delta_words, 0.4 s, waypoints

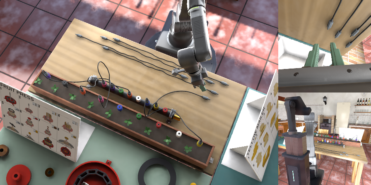R 256 1381 594, 41 89 -21, 1 23 97, 24. Base. Camera 1519, -3 92 38, 100 3 0

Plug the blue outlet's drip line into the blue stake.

R right 19 down 94 near 3 tipaway 9 cw 15 tipright 22
